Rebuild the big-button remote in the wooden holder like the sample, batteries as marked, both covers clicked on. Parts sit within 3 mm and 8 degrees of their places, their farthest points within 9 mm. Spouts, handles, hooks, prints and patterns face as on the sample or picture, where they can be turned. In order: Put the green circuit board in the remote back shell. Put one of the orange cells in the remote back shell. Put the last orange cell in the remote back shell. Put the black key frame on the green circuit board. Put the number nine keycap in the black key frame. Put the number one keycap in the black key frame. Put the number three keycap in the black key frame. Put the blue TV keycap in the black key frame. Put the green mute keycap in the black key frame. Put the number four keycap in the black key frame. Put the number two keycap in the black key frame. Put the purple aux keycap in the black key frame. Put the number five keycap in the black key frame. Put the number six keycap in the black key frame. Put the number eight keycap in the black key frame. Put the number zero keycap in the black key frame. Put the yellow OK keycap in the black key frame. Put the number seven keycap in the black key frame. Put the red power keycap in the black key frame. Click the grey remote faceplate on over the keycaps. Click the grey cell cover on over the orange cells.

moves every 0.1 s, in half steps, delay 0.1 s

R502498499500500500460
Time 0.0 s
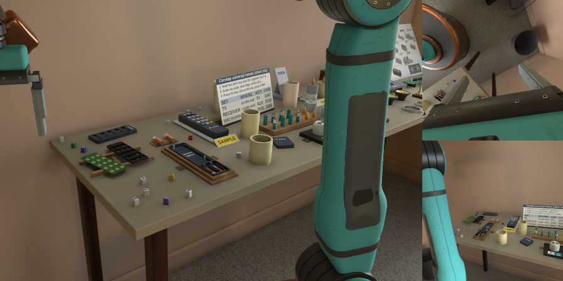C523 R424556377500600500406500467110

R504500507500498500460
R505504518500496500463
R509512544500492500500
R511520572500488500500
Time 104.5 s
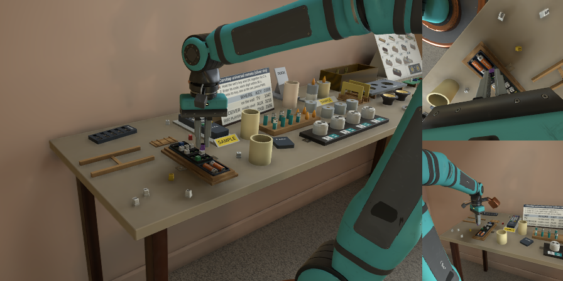C523 R499597468500600499400500491010

R455504618502608499500
R452510614502606499500
R456528605502596499500
R462544589502582499500
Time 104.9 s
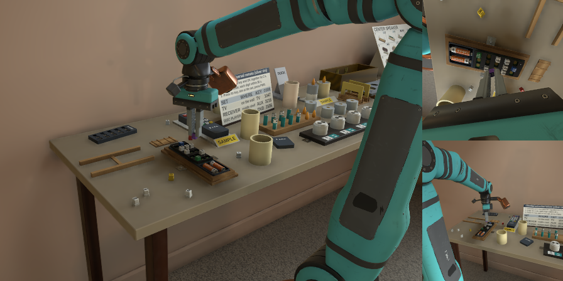C523 R493598487500600500413500549010

R475552561502558499500
R487548535
R496530512
hold
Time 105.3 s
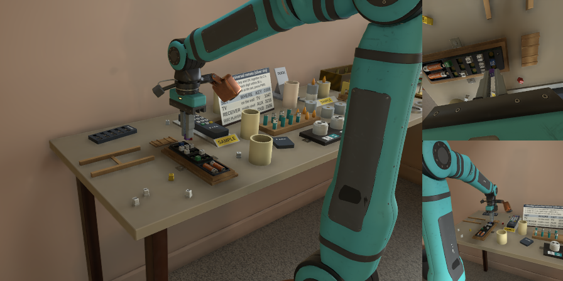C523 R488606499501600500438500578010

hold
R502500499500500500500
hold
hold
hold
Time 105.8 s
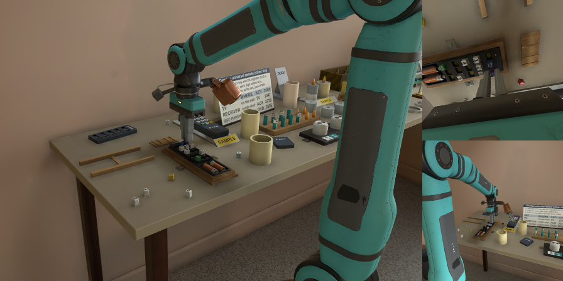C523 R487607499501600500438500579010

R501500497
R499504498
R499506498
R499508498
R501508497
R502508499
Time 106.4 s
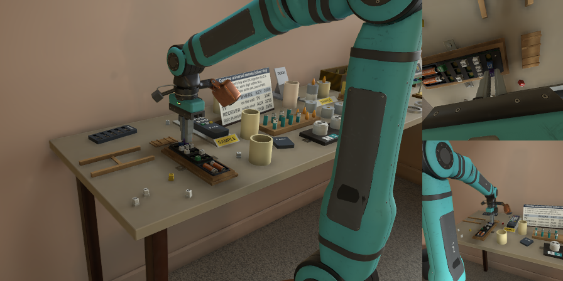C523 R487609499501600500438500579010

R502498499
hold
hold
R502494499
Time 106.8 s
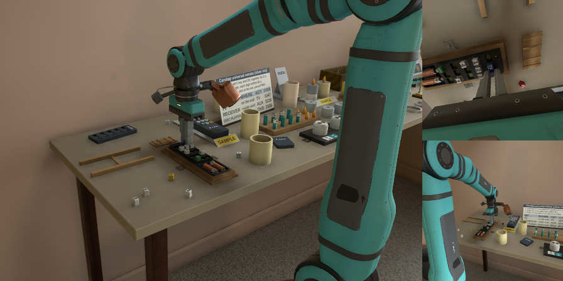C523 R487609499501600500438500579010

hold
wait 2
R502500499
R502502499500502500500
R503504498
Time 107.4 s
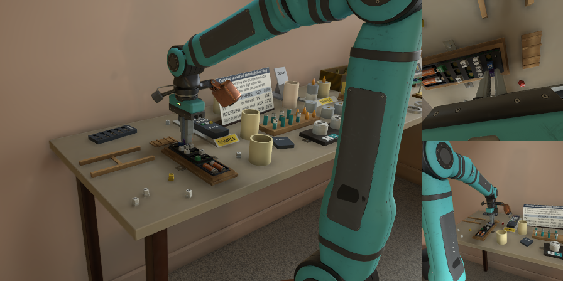C523 R487609499501600500438500579010

hold
R502502499
R502500499500500500505
hold
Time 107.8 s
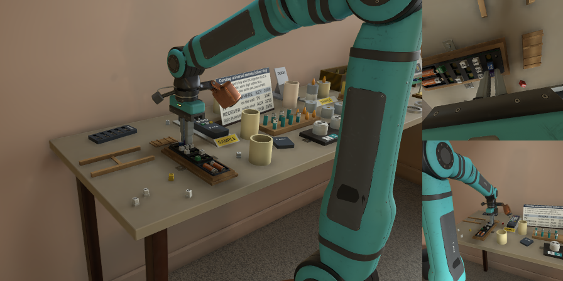C523 R487609499501600500439500579010

hold
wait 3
R501486497
R499472491501496502500
R490462466501478502500
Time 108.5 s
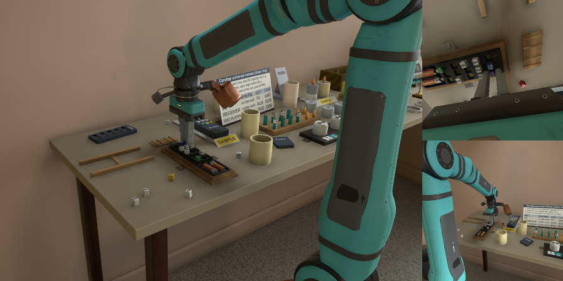C523 R487609499501600500439501579015

R479462435500456500500
R468472402500434500500
R461482380500422500508
R459492370498414501500
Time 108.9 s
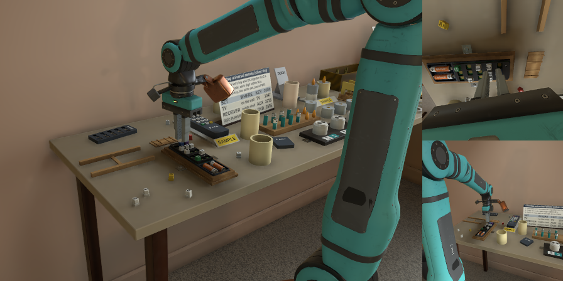C523 R484604489501600500422500562015

R456494366498412501500
R455498365498410501500
R455498365498410501500
R454500363498410501500
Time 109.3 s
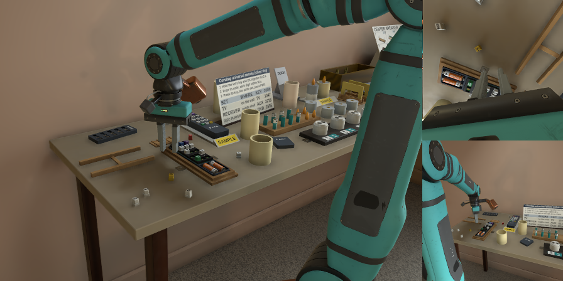C523 R477603468501600501402501519023

R456504366498412501500
R459514374498418501500
R465524387497428502500
R475532416497446502500
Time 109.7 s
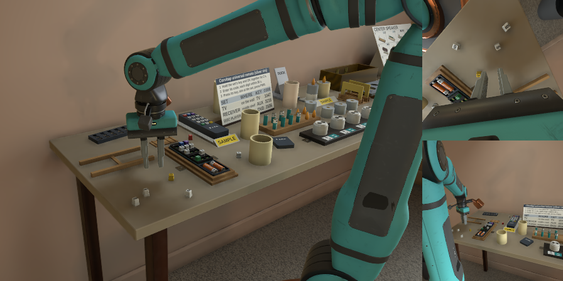C523 R470605448501600501404501472023

R484534449497468502500
R494526476499484503500
hold
hold
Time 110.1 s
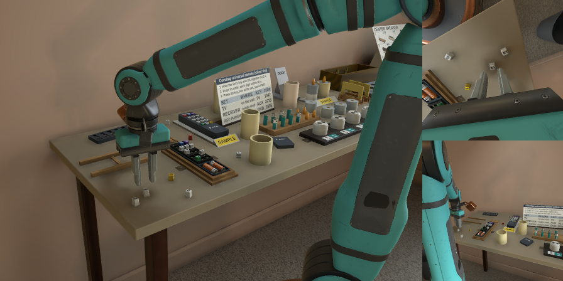C523 R467610439500600500411500454023

hold
hold
R503506493500498500500
R505516490500494500500
R505524490
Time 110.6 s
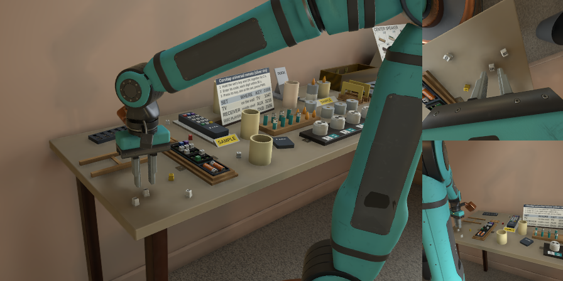C523 R467611438500600500412500452023

R505526492
R502518496
hold
R502502499
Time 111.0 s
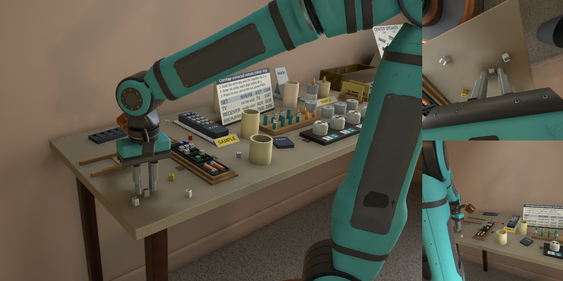C523 R467615438500600500413500451023

R502498499500500500485
R502498499
hold
hold
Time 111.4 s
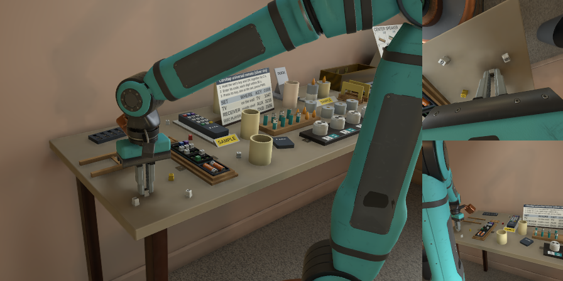C523 R467615438500600500413500451010

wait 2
R502484499
R504466500
R515434505
R531412511500502500500
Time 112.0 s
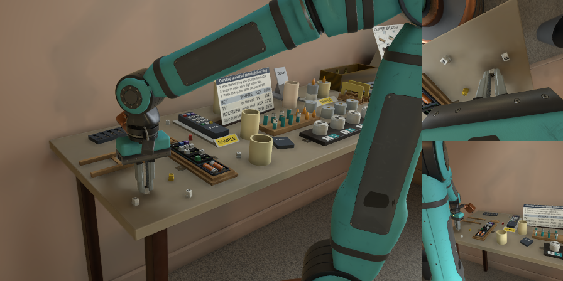C523 R467611438500600500413500451010

R562422534500516500500
R589446557500536500500
R596476578500564500500
R589490590500586500500
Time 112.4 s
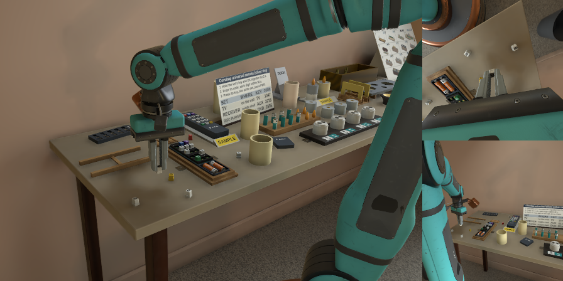C523 R479601445499600500406499465010

R576496596500604500500
R570498598502612499500
R566500598501614497500
R562500600501614497500
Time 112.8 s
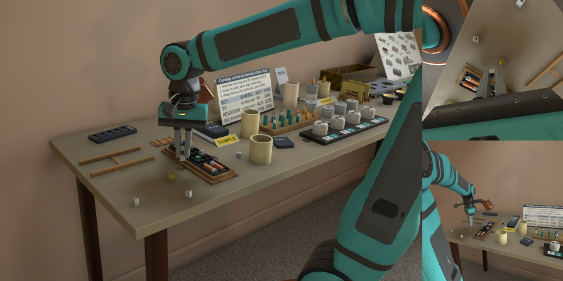C523 R490600460499600499402499522010

R552500607501612497500
R538502614501606497500
R505512611502582496500
R476524599502552499500
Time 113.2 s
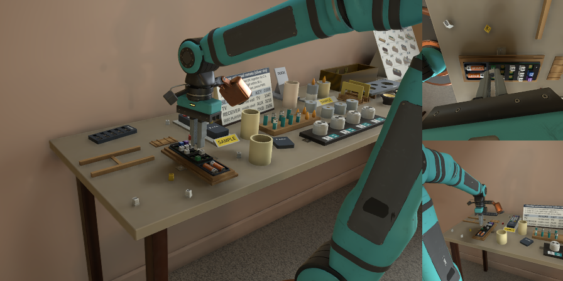C523 R496600475499600499427500568010

R466536569
R476538540502510499500
R491528515
hold
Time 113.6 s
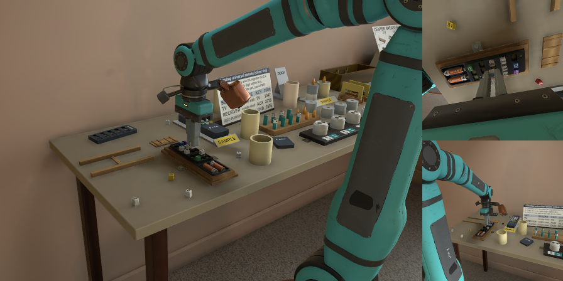C523 R492606486500600500439500579010

hold
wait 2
R499500498500498500500
R499502498
R499504498
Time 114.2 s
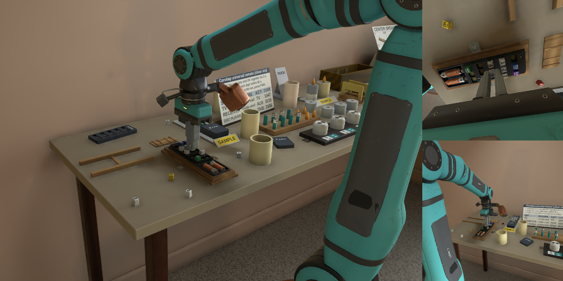C523 R492607487500600500438500579010

R502506499
R502508499
R502508499
R502508499
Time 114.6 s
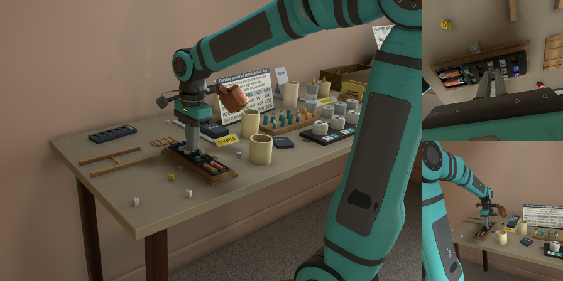C523 R492609487500600500438500579010

hold
R502502499500500500505
hold
hold
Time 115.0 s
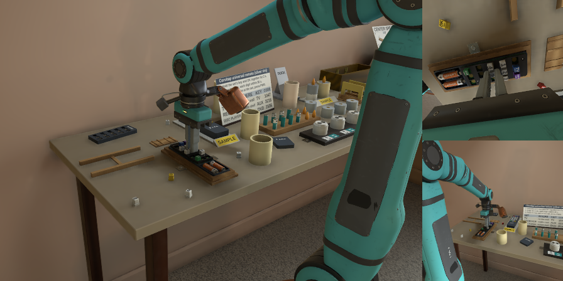C523 R492610487500600500438500579015

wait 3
R500484500
R496470505500502500500
R478460533501508497500
R454460565501516494508
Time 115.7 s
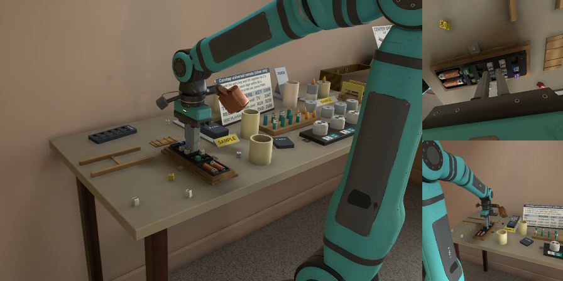C523 R491607487500600500439500579015

R433472598503524491500
R420484619504528488500
R420494630504532488500
R425496639504532488500
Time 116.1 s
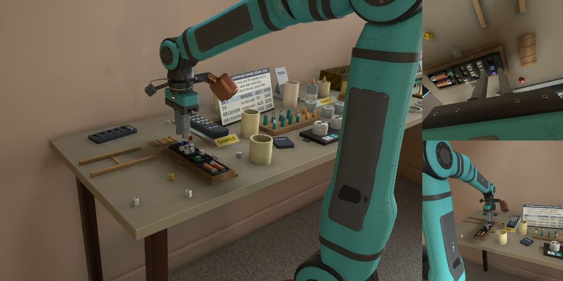C523 R481603502506600501449502586023

R438498647507532488500
R450498651507532488500
R465500656507532488500
R478502657507532488500
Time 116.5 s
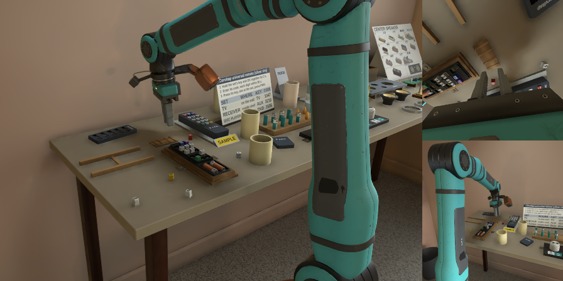C523 R471603525513599502465503594023

R487514649507528488500
R493524633508526490500
R495534596507518493500
R499534560505512497500
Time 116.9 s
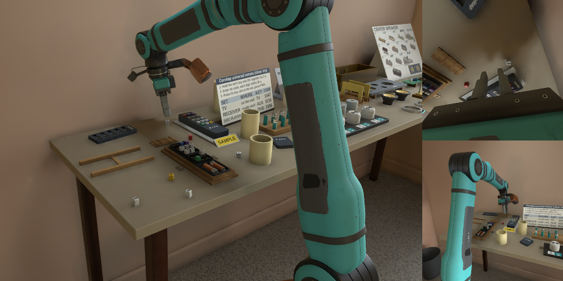C523 R468605546519598502479502598023

R500524526
R501512509
hold
hold
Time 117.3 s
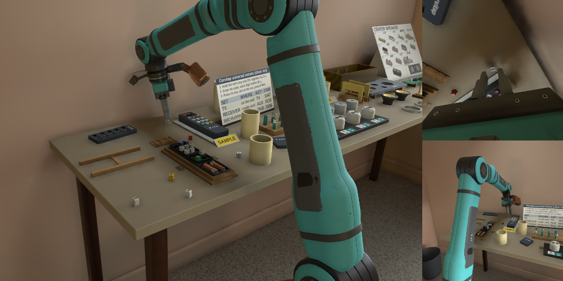C523 R468610554520598503484500599023

hold
R502506499502502499500
R500516500
R500524500
R501524502500502500500
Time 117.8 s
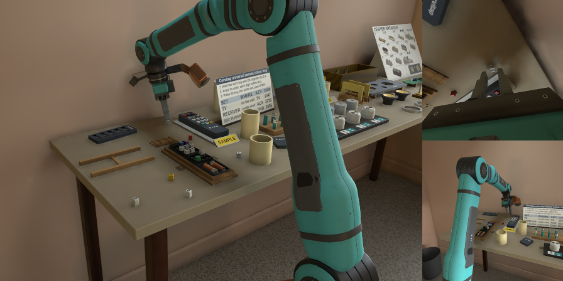C523 R468611554521598504485500599023

R503516501
hold
hold
R502498499501500502485
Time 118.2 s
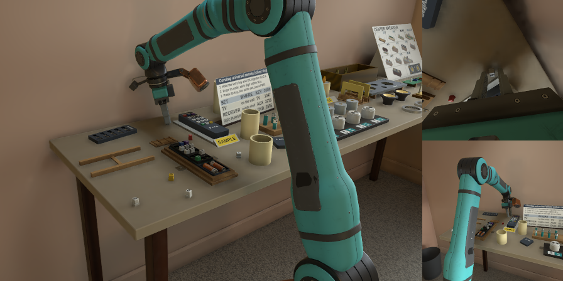C523 R468614554521598503486500599023

R502498499
hold
R502498499500500500500
hold
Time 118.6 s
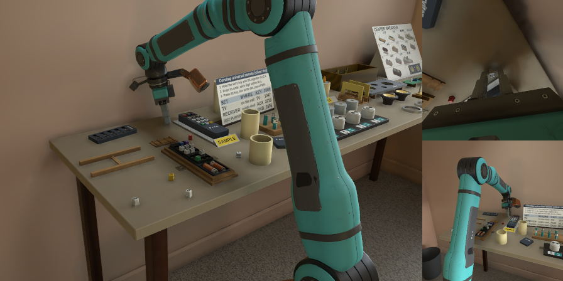C523 R468614554520598504486499599022

hold
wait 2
R503484498
R504468495
R505438485500498500500
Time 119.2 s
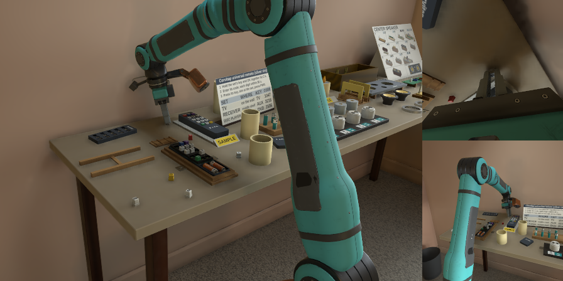C523 R468614554521598504486499599010

R505414468498494501500
R510408434499486503500
R515420398499480503500
R520448368501474502500
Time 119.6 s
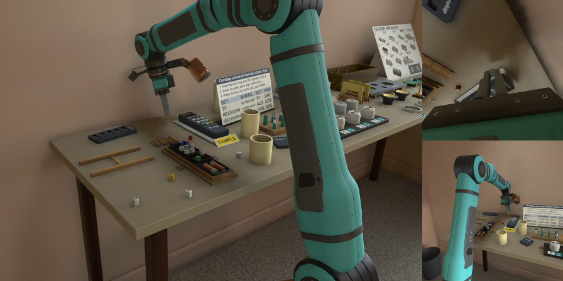C523 R469602548520598504482500598010

R526472352500470500500
R534488350500468500500
R546496351500468500500
R560496357500468500500
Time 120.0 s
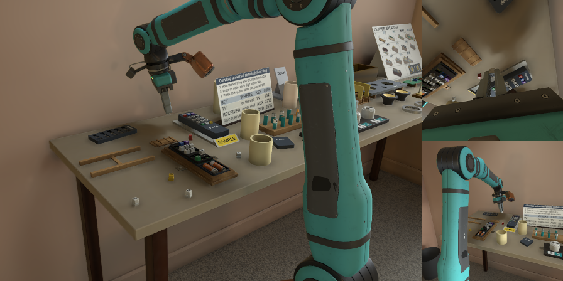C523 R472597526519598508466499594010

R574498360499466498500
R583500367499468498500
R591508375499468498500
R586526390500472500500
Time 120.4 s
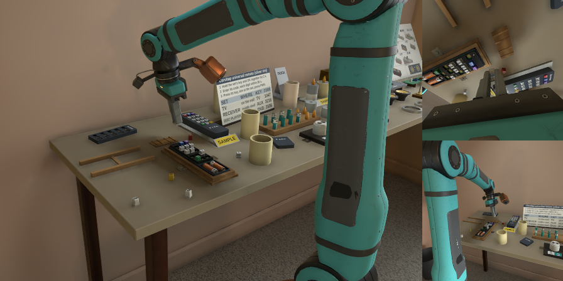C523 R482597506518598511451499587010

R573544407498476501500
R550552437
R528546465499492498500
R512530485
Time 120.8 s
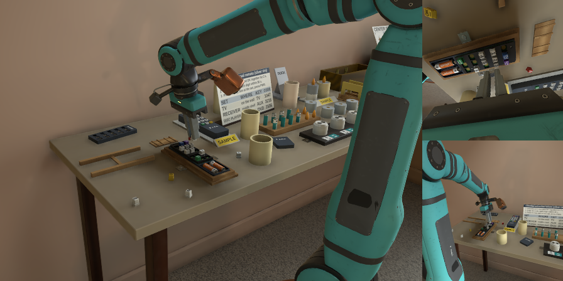C523 R494604490516598513439499579010

R504514495
R503504498
hold
hold
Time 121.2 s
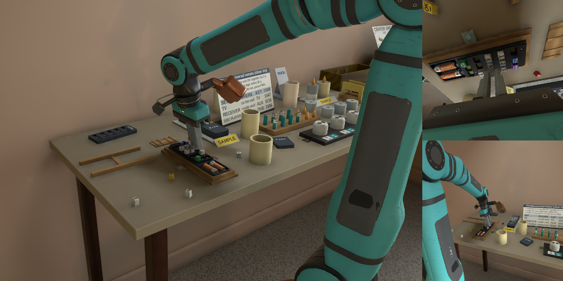C523 R495607489517598513439500579010

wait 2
R502500499
R502502499500498500500
R502506499
R502508499
R502508499
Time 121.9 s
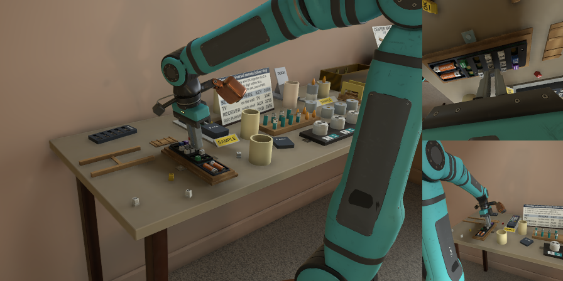C523 R495608489517598513438500578010

R502508499
R502498499
hold
hold
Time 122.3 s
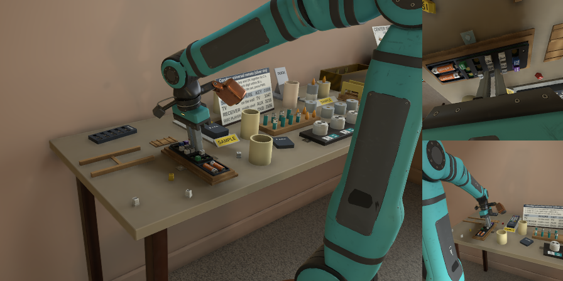C523 R495609489517598513438500578010

hold
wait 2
R502494499
R502492499
hold
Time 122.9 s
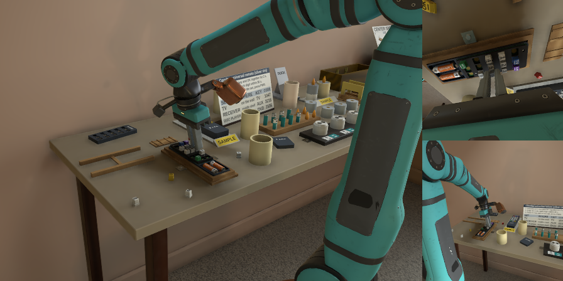C523 R495608489517598513438500578010

hold
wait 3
R499500498
R499504498
R499508498
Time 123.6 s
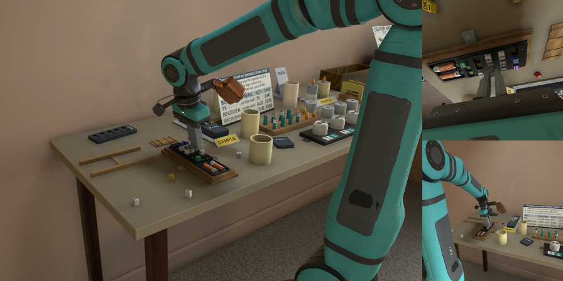C523 R495608489517598513438500578010

R502508499
R502506499
R502502499501502502505
R502500499
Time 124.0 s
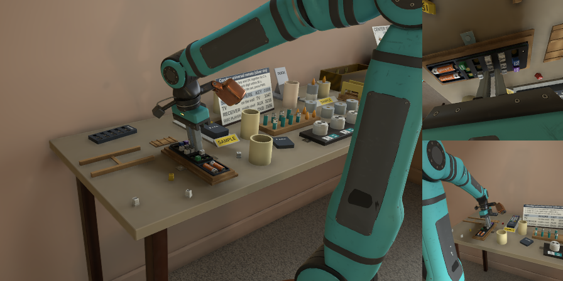C523 R495609489517598513438500578012

hold
R502498499500500500500
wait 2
R501484497498498501500
R498470489498492501500
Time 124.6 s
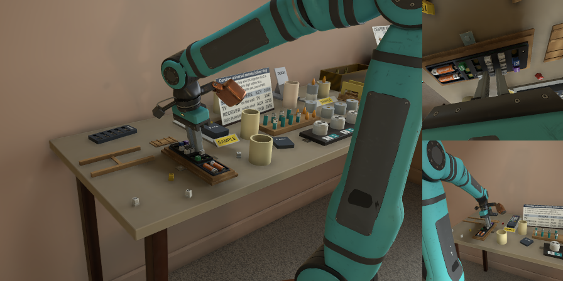C523 R495609489516598513438500579015

R483460463493472500500
R464462430487448499508
R447472399483424499500
R436484379481410500500
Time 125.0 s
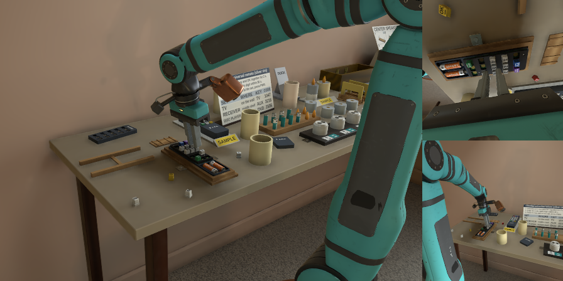C523 R493605485515598512430502571018

R432492370479402501500
R430496366481400503500
R430498366481398503500
R429498368482398505500
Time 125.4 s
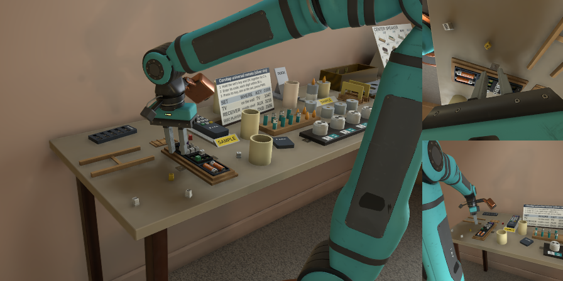C523 R482603466510599508404508527023

R429500368483398506500
R429502368485400507500
R435512373487404509500
R440524384488414508500
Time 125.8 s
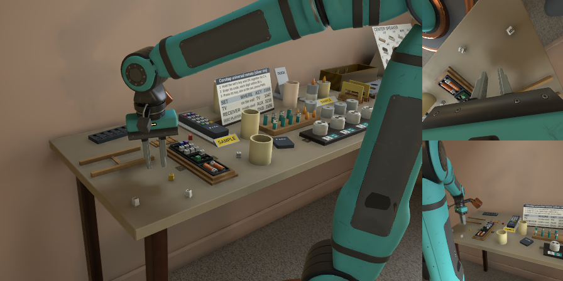C523 R471603445505600504404506472023

R456536414491436508500
R471538445494460506500
R487528473
R497516488498492501500
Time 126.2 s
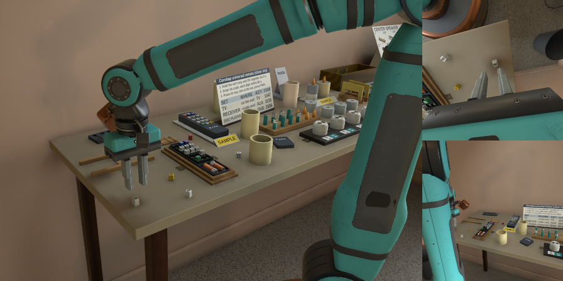C523 R463608430501600500423501436023

hold
hold
hold
hold
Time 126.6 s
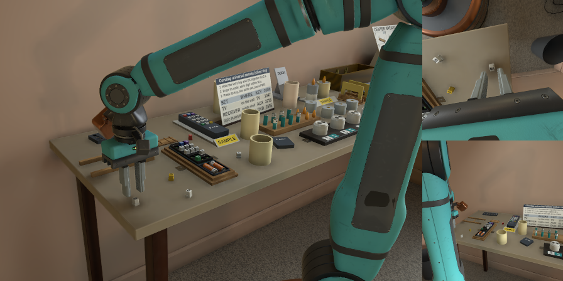C523 R462610429501600500425500433023

R505506497
R507516493500502500500
R507524493
R506526494
hold
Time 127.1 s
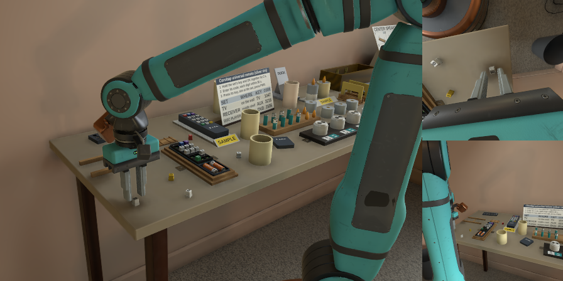C523 R463613428501600500425500434023

hold
hold
R502498499501500502485
hold
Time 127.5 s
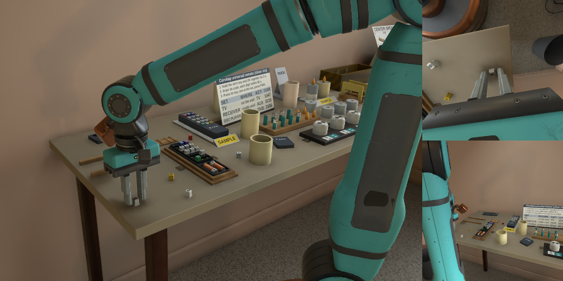C523 R463615428501600500425500434015

hold
hold
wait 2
R503484501
R505468504499496498500
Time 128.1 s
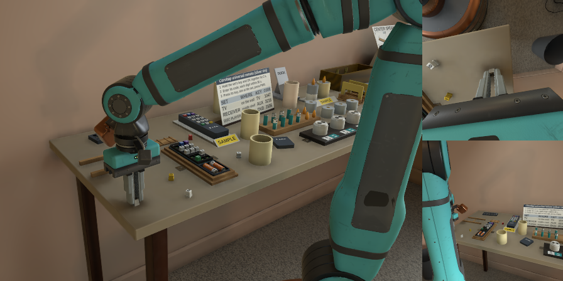C523 R463614428500600500425500434010

R516444521497482499500
R530432543497464499500
R548438574500440500500
R562454596501422502500
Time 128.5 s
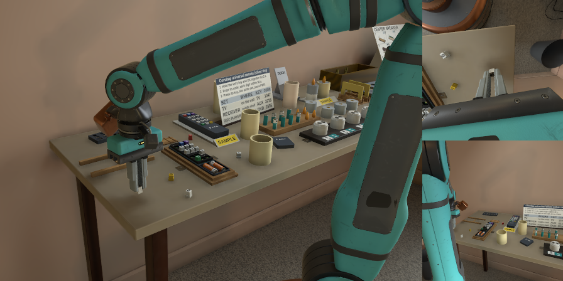C523 R466605433501600499436499423010

R570476612501408502500
R576490618500402500500
R575496620500400500500
R576498622502400499500
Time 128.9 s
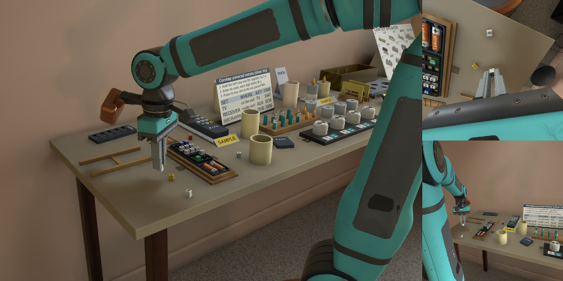C523 R477603451500600499482499402010

R576498622503400501500
R575500620503402501500
R571506614501406502500
R565512604500414500500
